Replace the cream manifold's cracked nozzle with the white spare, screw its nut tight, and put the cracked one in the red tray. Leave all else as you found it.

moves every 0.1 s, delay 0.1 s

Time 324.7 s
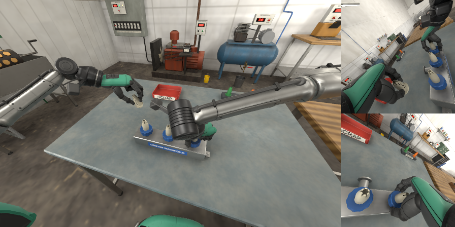C544 R521588305500600500574500567042t516518625i525574625m507575625r490542556l478541551e585515279 L465568340535593512412537469017t515471625i523439625m506439625r490457556l478458551e386557261 E507535

R501500500500527499500t500505500i500498500m500498500
R501500500500512500500t500499500i500501500m500501500
Rt501499500i500501500m500501500
Rt501499500i500502500m500502500
Rt501499500i500503500m500503500
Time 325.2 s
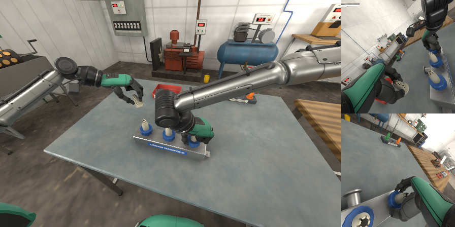C544 R521588305500600500592500539047t516515625i524576626m507577625r490542556l478541551e575509280 L465567340535593512412537469017t515471625i523439625m506439625r490457556l478458551e385556261 E507535

Rt500494500i500507500m500507500r500499502l500499501
Rm500505500r500497503l500499504
Rt499496500i499504500r500499506l500499503
Rt499500500r500499504l501499506
R500500500500492500500r500500503
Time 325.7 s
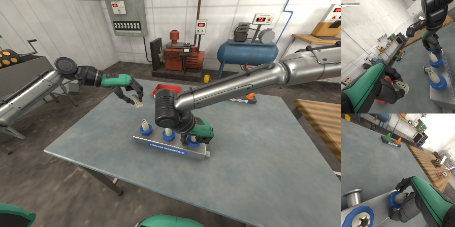C544 R521588305500600500592500539058t516509625i524583626m507583625r490540561l478540554e575509280 L465567340535593512412537469017t515471625i523439625m506439625r490457556l478458551e385556261 E507535

R500500500500475500500r500500502e512492493
R501499499500459500500r500500502l500500502
R501499498500449500500r500500502e533489482
R501499498500445500500r500500502
R501500499500444500500r500500502e547497473
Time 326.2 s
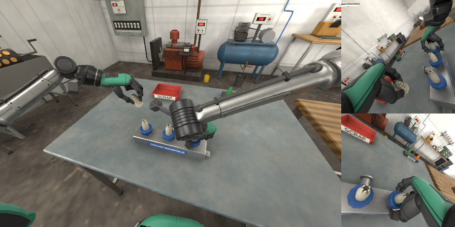C544 R521587305501600500555500584057t515510625i524583626m507583625r490540564l478540559e583505276 L465567340535593512412537469017t515471625i523439625m506439625r490457556l478458551e385556261 E507535

R501499499500444501500
R500499499500444501500e550506465
R500499500500445501500
R501499500500449501500e530506471
R501500500500453501500e518496477
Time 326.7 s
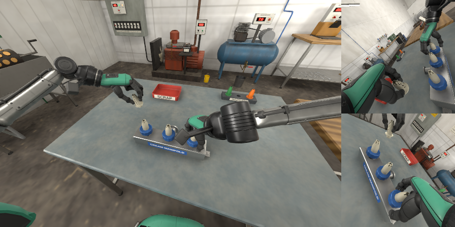C544 R522588304502600499462501593057t515511625i524583626m507583625r490540566l478540559e605507261 L465567340535593512412537469017t515471625i523439625m506439625r490457556l478458551e385556261 E507535

R501499501500459502500
R500499502500464502500
R500498502500467501500e511521499
R500499502500465501500e514540504
R501500501499462501500e512551508 Lt500490497m501502499e500500500
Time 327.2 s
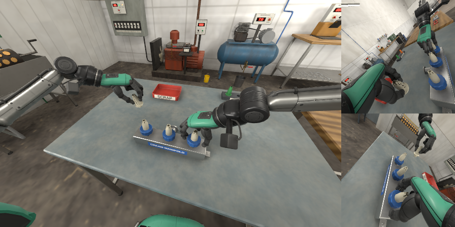C544 R522587304501600500413501549057t515511625i524583626m507583625r490540566l478540559e612508255 L465567340535593512412537469017t515471625i523439625m506439625r490457556l478458551e386556261 E507535

R501501501499458501500e504551513
R501500501500453500500
R500500500500448500500
R499499501500444500500
R499500501500443501500e465511534
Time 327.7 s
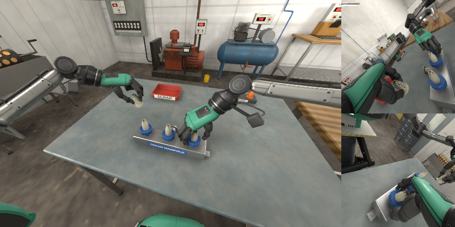C544 R522587305501600500404501472057t515511625i524583626m507583626r490540566l478540559e611528263 L465567340534593512412537469017t514471624i523439625m507438625r490457556l478458551e385556261 E507535

R499500501500443500500
R500500501500443500500e457501531
R499500500500446499500e457495527
R499500500501451499500t500501500i500499500m500498500
R500500500501466498500t500507500i500493500m500492500e473494513
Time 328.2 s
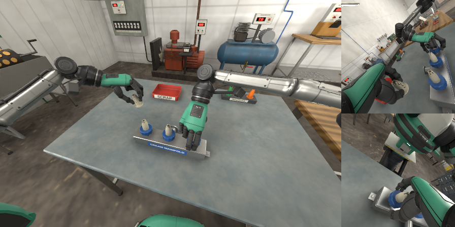C544 R522587305499600499468499405057t515511625i524583626m507583626r490540566l478540559e592532278 L465567340534593512412537469017t514471624i523439625m507438625r490457556l478458551e385556261 E507535

R501500501501483498500t500511500i500488500m500488500
R501500501501494499500t500511500i500488500m500489500 Lt502490497m500504499
R501500501500500499500t500500499i500500499m500498499
R501501501500514499500t500508498i499497499m500495498r500500499l500500499
R501501502501532499500t502520495i499492498m499490496r500500497l500500497e523499489
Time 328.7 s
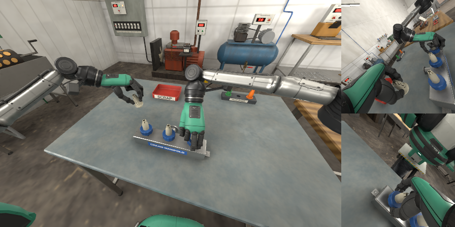C544 R522588305500600499489499401046t515516625i524577626m507577626r490540566l478540559e585531281 L465567340535593512412537469017t515471624i523439625m507438625r490457556l478458551e386556261 E507535

R502500501501546499500t503527494i498487498m499486496l501500497
R502500500501554499500t503525494m499486496r500500497e541497475
R502500500500558499500t503526493i498483497m500483495r500500497l501501498
R501500500500559500500l500500498e540492467
R501500500501558500500r500500497l500500498
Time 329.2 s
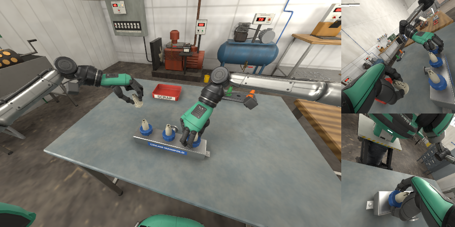C544 R522588305501600499419500441042t515520624i524576625m506577625r490540561l479540555e601530272 L465567340535593512412537469017t515471624i523439625m507438625r490457556l478458551e385556261 E507535

R501500500501558500500r500500497l500500498
R501500500501554500500e522481471
R501500501500548500500r500501498l500501498e513472478
R501500500500544500500 Lt503490498
R501500500501541500500
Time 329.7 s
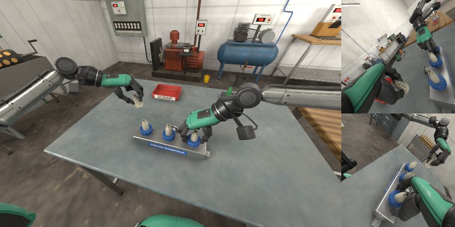C544 R522588305501600499404501527042t516519624i524576625m506576625r490540558l479541553e614522258 L465567340535593512412537469017t515471624i523439625m507438625r490457556l478458551e386556261 E507535

R501500499501540499500t501527493r500501499l500501499e502493495
R501500499500540499500e502508502
R501501500500543500500
R501500500501546500500r499501499
R501500500501550499500
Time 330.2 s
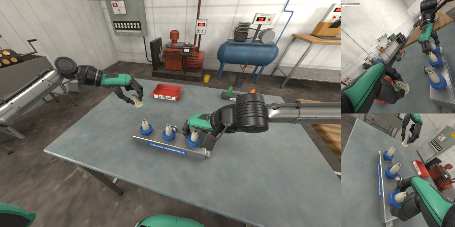C544 R522588304500600499445501584042t516519624i524576625m506576625r490541557l478542551e615519256 L465567340535593512412537469017t516471624i523439625m507439625r490457556l478458551e386556261 E507535

R501501500500555499500e464493536
R501500500500557499500 Lt500490497i499507497m499502499
R501500501500557499500e450494538
R501501501500557499500
R501500500500557499500t500528492i498485497m500486496r500501499e448498528
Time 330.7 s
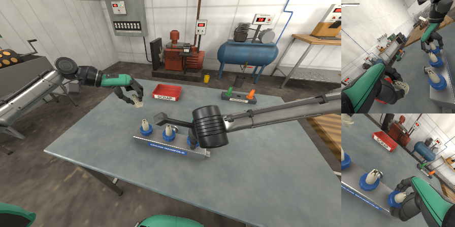C544 R522588305499600500536500593042t516518624i524575625m506575625r490542556l478542551e598518272 L465568340535593512412537469017t515471624i523439625m506439625r490457556l478458551e386556261 E507535

R501501500499554499500e450483519
R501501500499549498500t500526494i498488498m500488497e452469509
R501500500500535499500t501512498i499495499m500494499e467475503
R501500500500519500500t502500500i500501500m499500500r500499500
Rt502499500i500501500m500501500
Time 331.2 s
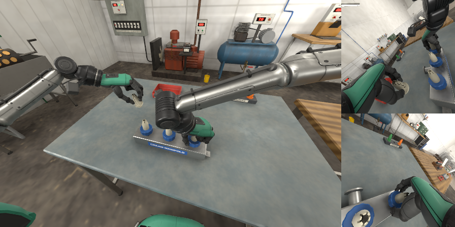C544 R522588305501600500592499540043t514517624i524575625m507576626r490543556l478542551e576510280 L465567340535593512412537469017t515471624i523439625m506439625r490457556l478458551e386556261 E507535

Rt501499500i500502500m500501499
Rt501499500i500503500m500502500
Rt501498500i500504500m500504500
Rt500494500i500506500m500506500r500498503l501498502
Rt500495500r500499506l500499503
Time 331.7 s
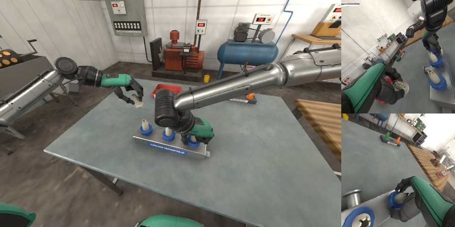C544 R522588305500600500593500538050t516514624i524579625m506579625r490542556l478542551e575510280 L465567340535593512412537469017t515471624i523439625m506439625r490457556l478458551e386556261 E507535

Rt499498500r500499505l501498506
R500500499500498500500
R500500499500484500500r500500502l500500503
R500499500500467500500r500500502l500500502e517491491
R501499499500453500500r500500502l500500502
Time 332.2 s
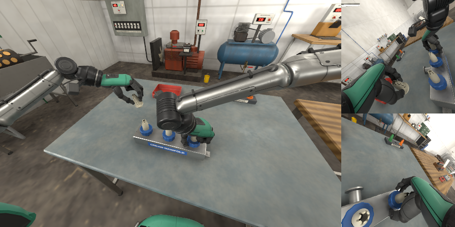C544 R522588305500600500586500550057t515510624i524583625m506583625r490540562l478540557e576509280 L465567340535593512412537469017t515471624i523439625m506439625r490457556l478458551e386556261 E507535

R501500499500446500500r500500502e536489480
R501499499500443501500r500500502
R501499499500443501500r500500502e549500470
R501499499500443501500
R500499499500443501500e547507464
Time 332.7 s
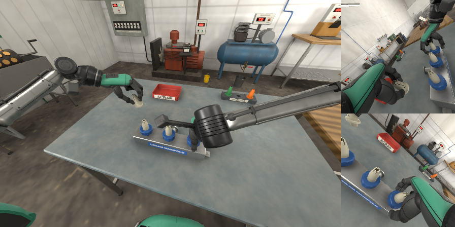C544 R522588305501600499510501599057t515510624i524583625m506583625r490540565l478540559e595506270 L465567340535593512412537469017t515471624i523439625m506439625r490457556l478458551e385556261 E507535

R501500499500446501500
R501500500500450501500e525500473
R501499500500456501500e513494481 Lm501503499
R500498501500461502500
R500499502500465502500e508511496
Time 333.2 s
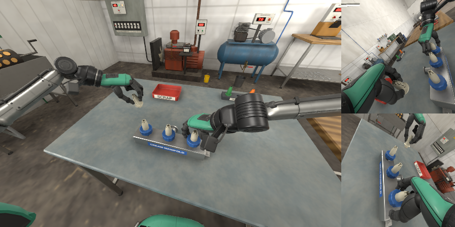C544 R522588304502600500430502572057t515510624i524583625m506583625r490540566l478540559e610506256 L465567340535593512412537469017t515471624i523439625m506439625r490457556l478458551e385556261 E507535

R500499503500466502500e511530502
R501499502500464501500e513546506
R501499501500461501500e507550510
R501500500500458500500e497545516
R500500501500451500500
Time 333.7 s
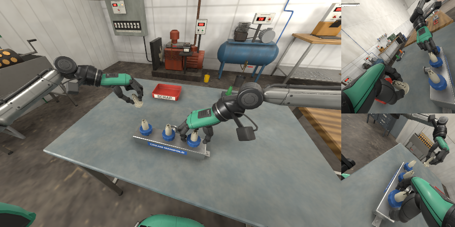C544 R522588305501600500401501516057t515510624i524583625m506583625r490540566l478540559e614521257 L465567340534593512412537469017t515471624i524439625m507439625r490457556l478458551e385556261 E507535

R500501500500446500500
R499500501499443501500e468512534
R499500501499442500500
R499500501500442500500e457503534
R499500501500444500500
